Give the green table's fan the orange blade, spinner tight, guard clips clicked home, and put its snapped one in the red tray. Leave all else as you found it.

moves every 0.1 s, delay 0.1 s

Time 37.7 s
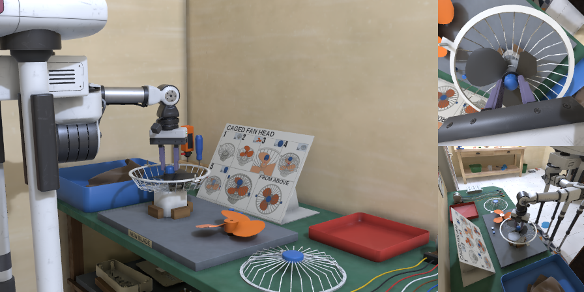C510 R459589667501600500401501511030e381528622

hold
hold
R500500500500477500500
R500500500500454500500
R500500500499442500500
R500500500499442500500
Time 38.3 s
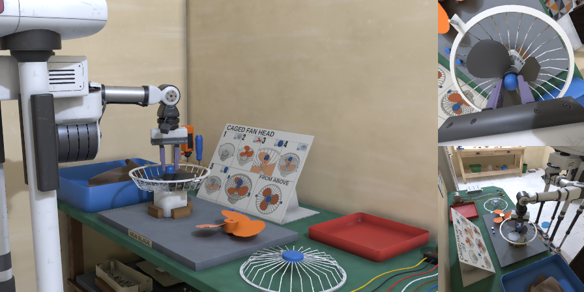C510 R460589667500600501405501470029e381526621

R499500500499442500500
R499500499499442500500
R499501499499441500500e503487498
R499501499498441500500
R498501499498441500500
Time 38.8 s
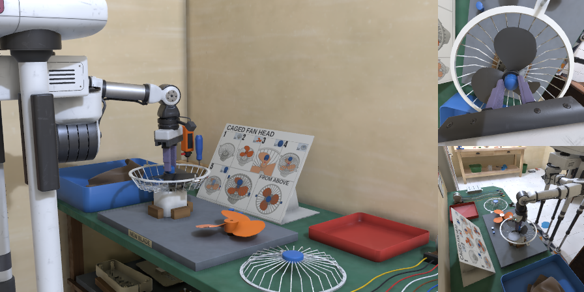C510 R460588668500600501478501402029e382521621

R498501498498442501500
R499501498498442501500
R499501497498442500500
R499501497498441500500e501498500
R499501497498441500500
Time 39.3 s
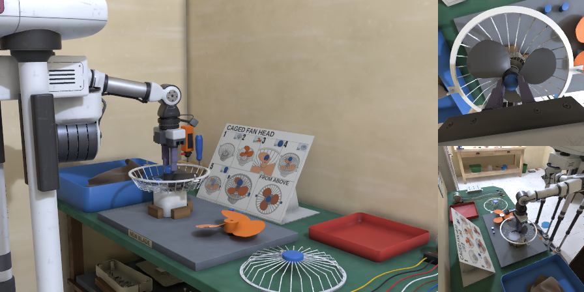C510 R459588668500600502573501432029e384514620

R499501497498442500500e502497500
R499501497498442499500e498503500
R500501497498441499500e498506501
R500502498498441500500
R501501498498442500500e500503501
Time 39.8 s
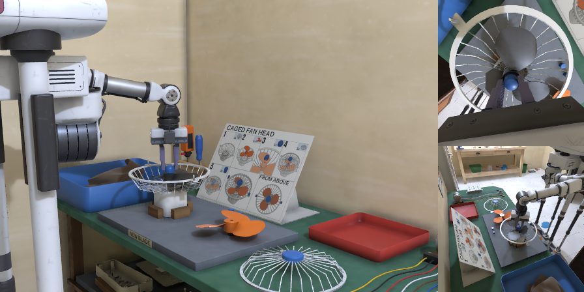C510 R459588668500600500596500529029e384514620

R501501498499442500500
R501501498499442499500e498500499
R501501498499441499500e497504500
R501501498499441500500
R501501498499446500511
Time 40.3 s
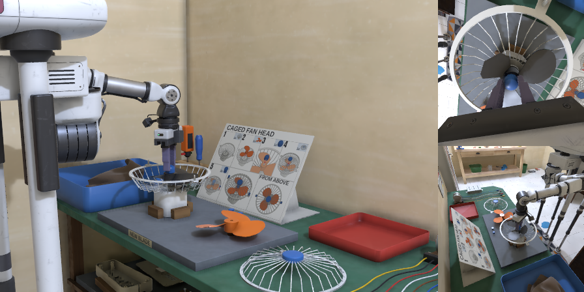C510 R459588668500600500523500597029e384514619

R502501498499465500500e502495499
hold
hold
R500500500500500500500
hold
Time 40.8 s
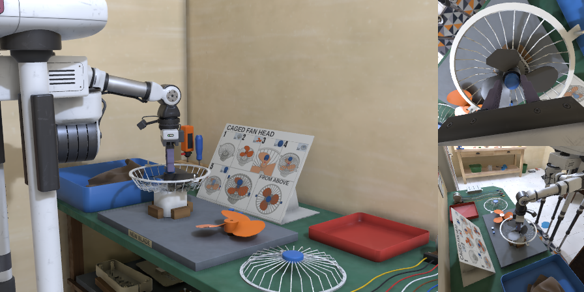C510 R459588667500600500481500598040e385513619

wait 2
R500500500500523500500
R500500500500546500500
R500500501501558500500
R500500501501558499500
R499500500501559500500
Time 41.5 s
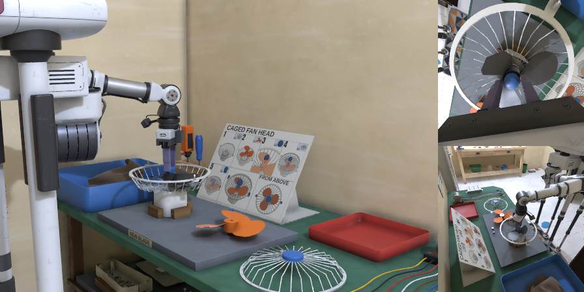C510 R459588667500600500533500595040e384516620

R500500500500559500500
R500500500501558500500
R501501500501558500500e498514503
R500500500501558500500
R500500500500559500500
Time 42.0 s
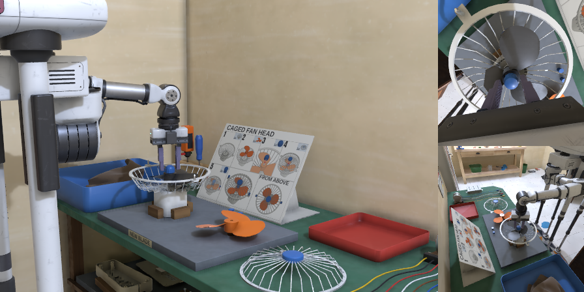C510 R459588667500600500598500519040e382522621

R499500501501558500500
R500500500501558500500
R500500500501558500500
R500500500500559500500
R500500500500559500500
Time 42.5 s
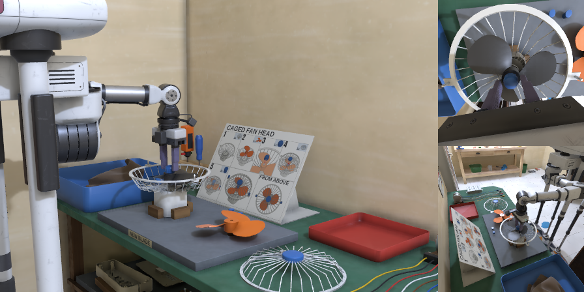C510 R459588667500600500566500425040e381527622

R500500501501558500500
R499500500501558500500
R499500500501558501500
R500500500501558500500
R501500500501559500500
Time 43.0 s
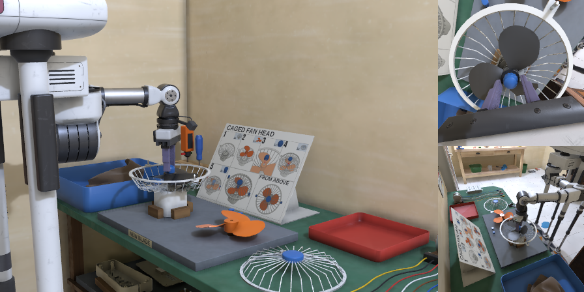C510 R459588667500600500469500405040e381530622

R500501500501559500500e501510502
R500501500501558501500
R500500500500558501500
R500499500500558500500
R500500500500559500500
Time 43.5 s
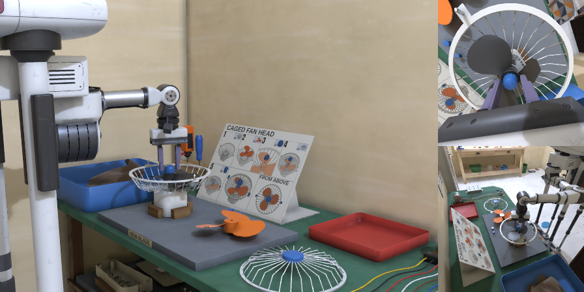C510 R459588667500600501402500479040e381534622

R500501501501555500500
R500500501501535500500
R500500500501514500500
hold
R500500500500500500460
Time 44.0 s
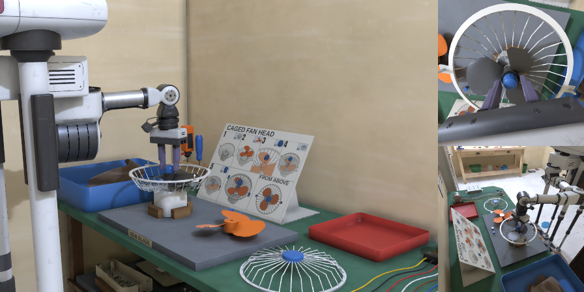C510 R459588667501600500414501550040e380535622

hold
hold
hold
hold
hold
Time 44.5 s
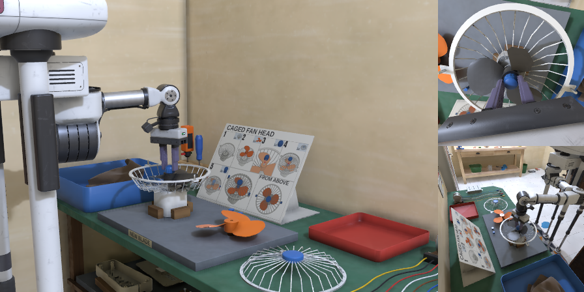C510 R460589667501600500414500550029e381535622

R499500500500496500500
R499500500500477500500
R499500500499455500500
R499500500499443500500
R499500500499441500500
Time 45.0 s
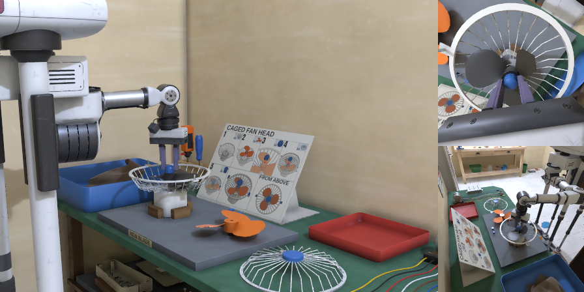C510 R460588667501600501401500511029e380534622

R499500500499441500500
R499500500499441500500
R499500500499441499500
R499500500499441499500e500499500
R499500500499441500500
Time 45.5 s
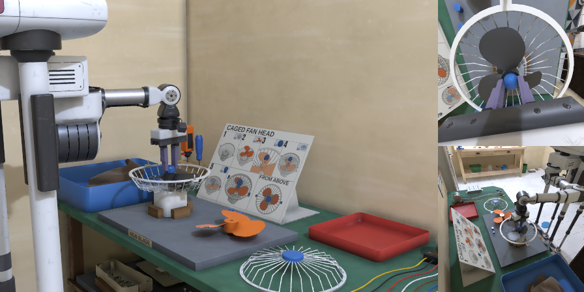C510 R459588667500600501440501420029e381531622

R499500500499441500500
R499500500499441500500
R499500500499441500500
R499500500499441500500
R499500499499441500500
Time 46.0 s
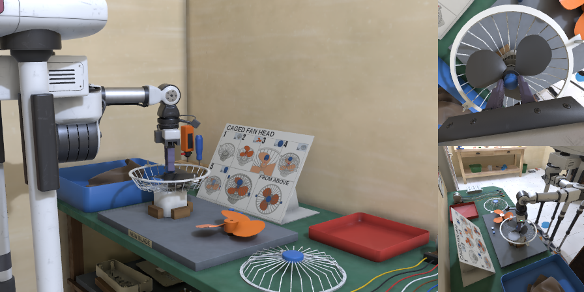C510 R459588667500600501539501408029e381529622

R500500499498441500500
R500501499498441500500
R500501499498441499500
R500501499499442499500
R500501499499442499500
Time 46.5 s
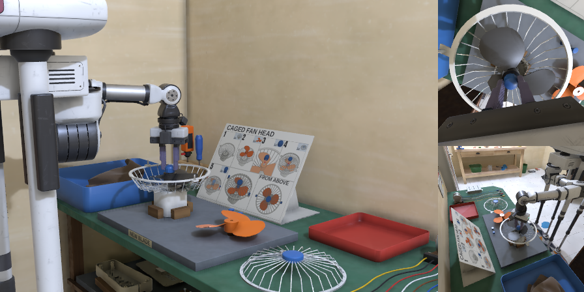C510 R459588667499600500599501488029e382524622

R500501499499442500500
R500501499499441500500
R500501499499441500500
R500501499499442500500
R500501499499442500500
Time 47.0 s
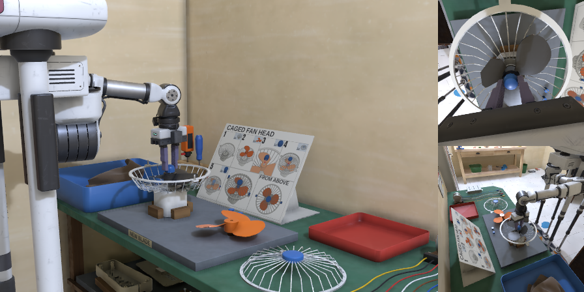C510 R459588667500600500561500580029e383519621

R500501499499442500500
R500501499499445500511
R500501499499464500500
hold
hold
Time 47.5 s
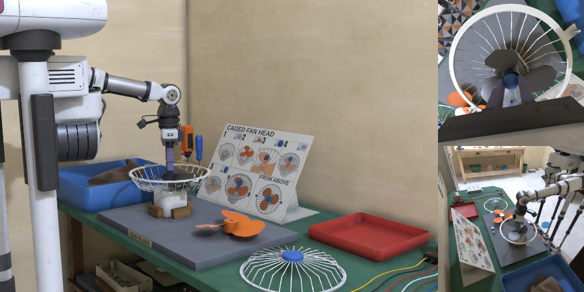C510 R459588668500600501481500598029e385513619

hold
hold
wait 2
R500500500500523500500
R500500500500546500500
R500500500501557500500e494516503
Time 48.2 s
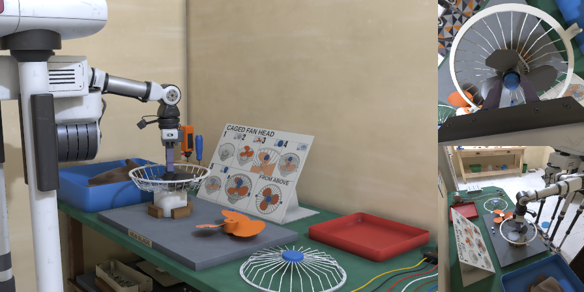C510 R459588667500600500493500600040e385513619

R500500500501558499500
R500500500501559500500
R500500500501559500500
R500500500500558500500
R499500501500558500500
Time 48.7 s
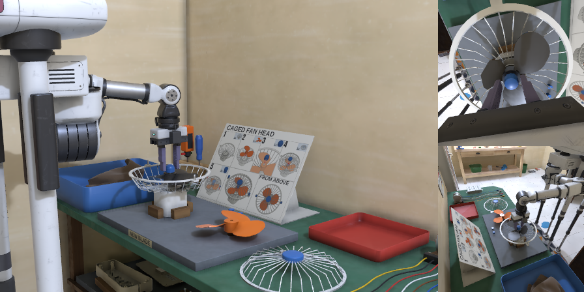C510 R459588667500600500582500557040e383520621

R500500501501558500500
R500500500501558500500
R500500500501558500500
R500500500501559500500
R500500500501559500500e498511501
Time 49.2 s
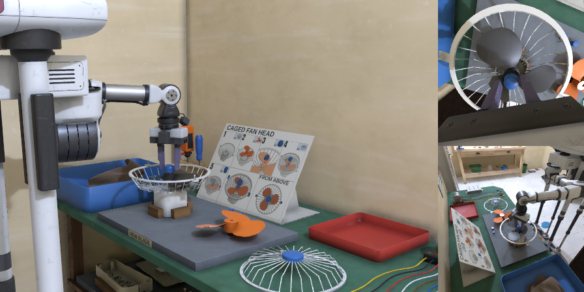C510 R459588667500600500591500459040e382525621

R499500500500558500500
R500500500500558500500
R500499500501558500500
R500500500501559500500
R500500500501559500500
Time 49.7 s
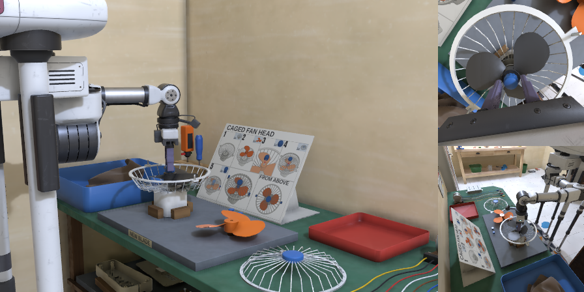C510 R459588667500600500510500400040e381529622

R500500500501558501500
R500500500501558501500
R500500500500558500500
R500500500500558500500
R500500501501559500500
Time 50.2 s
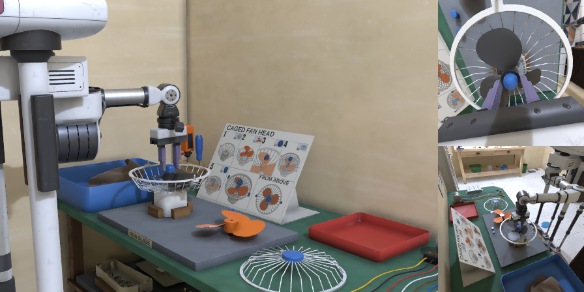C510 R459588667500600500419500441040e381532622

R500500500501559500500
R500500500501558500500
R500500500501554501500e500509501
R500500500501535501500
R500500500500514500500
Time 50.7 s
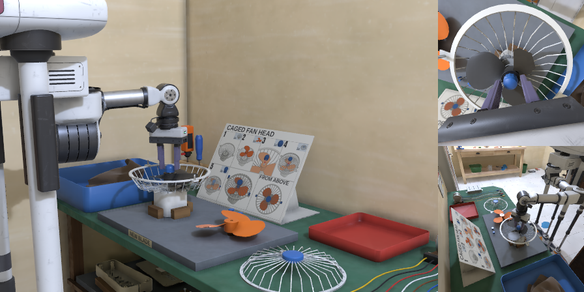C510 R459588667501600500408500539040e380535622

hold
R500500500500500500460
hold
hold
hold
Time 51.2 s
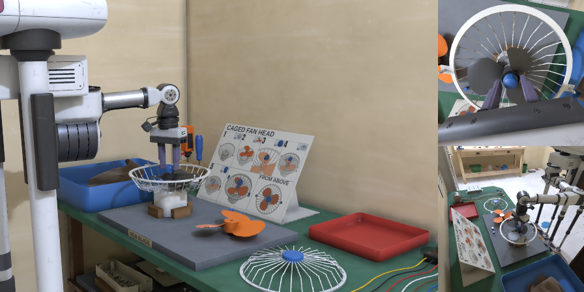C510 R459588667501600500413500550040e380536623

hold
hold
R499500500500496500500
R499500500499477500500
R499500500499456500500
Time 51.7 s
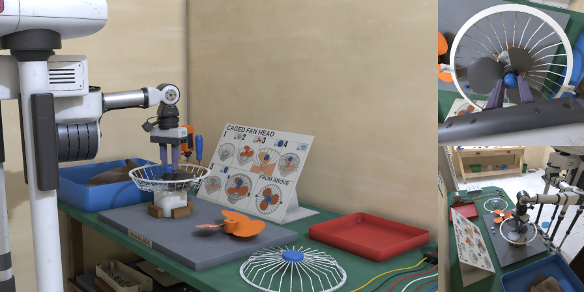C510 R460588667501600500411500546028e381536623

R500500500499444500500
R500500500499441500500
R499500500499441499500
R499500500499441499500
R499501500499441500500
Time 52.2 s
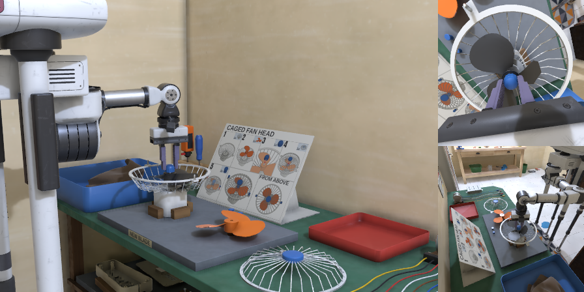C510 R459588667500600500413500451028e381534623

R499501500499441500500
R499501500500441500500
R499501500500441500500
R499501500499442500500
R499501500499442500500
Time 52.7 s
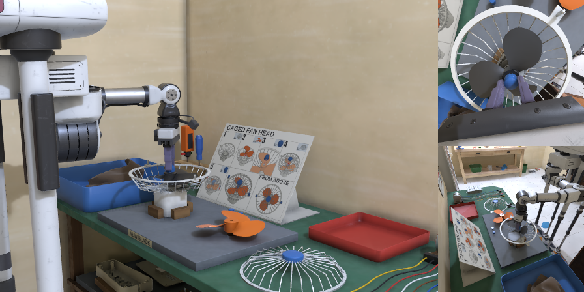C510 R460588667500600501499501400028e381531622

R499501499499441500500
R499501499499441500500
R499501499499441500500
R499501499499442500500
R500501499498442500500
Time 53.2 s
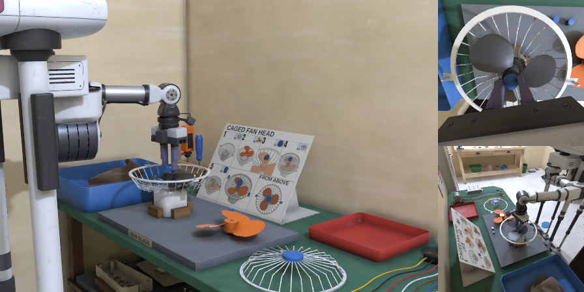C510 R459588667500600501586501449028e381527622

R500501499498441500500
R500501499499441500500
R500501499499441500500
R500501499499442500500
R500501499499442499500
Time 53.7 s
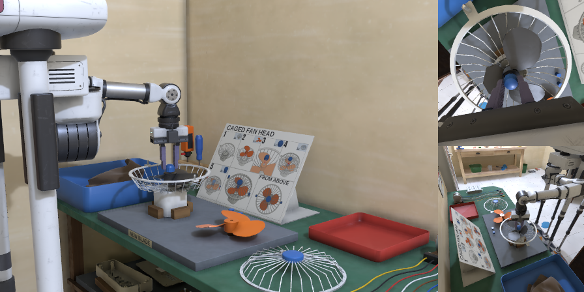C510 R459587667500600500588501548028e382522621

R500501499499442500500
R500501499499441500500
R500502499499441500500
R500502498499445500512
R500502498499465500500
